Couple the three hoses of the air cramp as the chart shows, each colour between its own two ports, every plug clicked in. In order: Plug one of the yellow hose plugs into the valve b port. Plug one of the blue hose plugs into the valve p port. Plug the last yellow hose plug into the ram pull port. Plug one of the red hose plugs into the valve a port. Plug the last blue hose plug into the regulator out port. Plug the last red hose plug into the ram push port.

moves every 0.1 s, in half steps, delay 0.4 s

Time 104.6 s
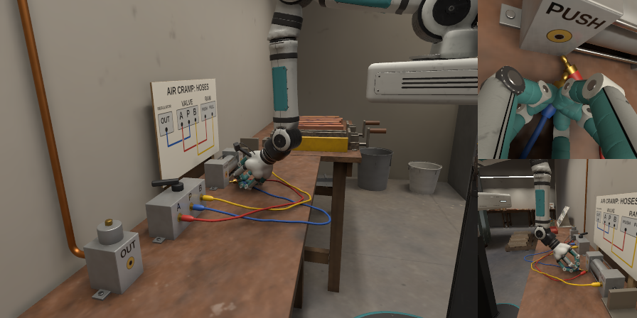C515 R500588503446568549580523555007t500488639i504498636m505508638r496514641l489489641e539443470

R502486500t500493504i512498507m503507505r493500503l494505503
R504472500t500502500i499501501m497498500r499492498l504507498
R504462500t500518490i477508485m486481485r513477483l524511483
R502458500t500528480i464512467m479470468r522466466l538515465
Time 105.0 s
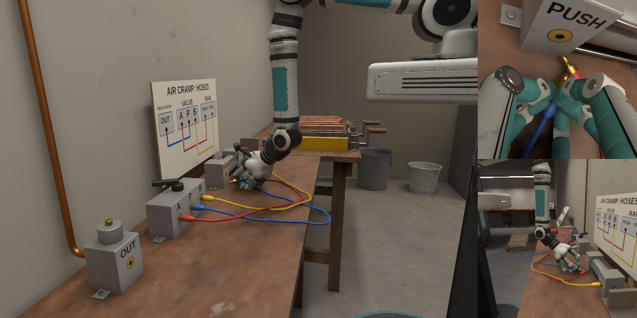C515 R500588503446568550580523555012t500485641i507496638m505509640r494516642l488491642e539443470

R502460500t500524482i469510470m482474470r519466466l534517466
R502464502t500514491i480507482m486480480r515473475l526519475
R502478502t500508495i488505490m491486489r512479483l519518483
Rt500502499i495503496m495492495r507485490l513515490
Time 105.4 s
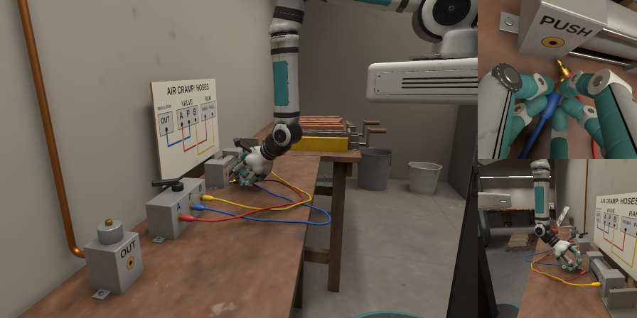C515 R501582503446568549580523555008t500488640i508497639m503507640r494515643l488490643e542436469

Rt500496502i503500501m499498500r502491495l505512496
Rt500491504i510498505m503505504r497498500l497508501
Rt500489505i513497506m505508505r495500501l493506502
hold
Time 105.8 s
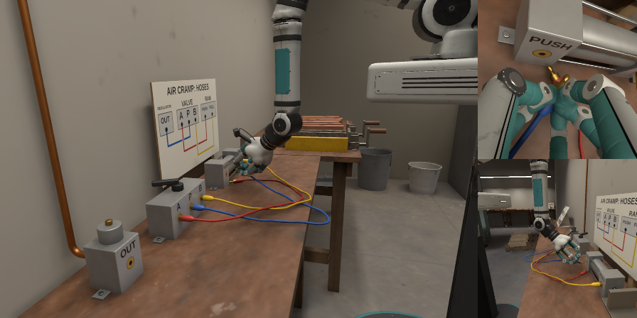C515 R501576503446568549580523555006t500489639i506498638m501507639r492514643l489488642e543432469

Rt500504498i494502497m497496497r505488494l508508495
Rt500520488i474509481m486479482r516475479l527512479
Rt500530478i463512465m480470466r523465463l538516462
Rt500522484i472509473m484477474r519467466l531518468
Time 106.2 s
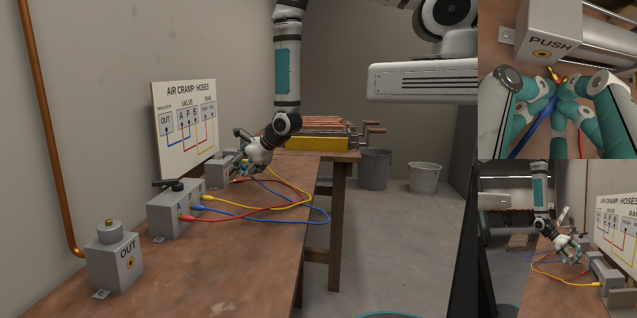C515 R500576503446568550580523555019t500479644i516496643m504512643r489517645l484492645e543432468

Rt500512492i481507484m491487488r517477478l523511480
Rt500506496i488505491m494492494r513483485l516509487
Rt500486507i516496509m507511511r496506505l489500507
Rt500489507i514496509m507511511r497504505l491500507
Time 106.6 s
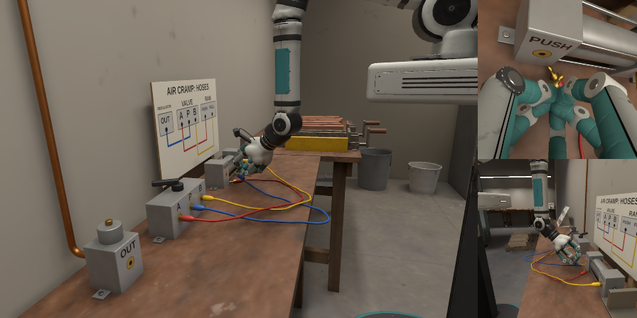C515 R500576503446568550580523555002t500490638i507498637m498502635r491510641l491495640e543432468

Rt500490506r498503504
Rr501499501
Rt500501501i500500501m502502501l500500501
Ri498500501m502501501l501500500
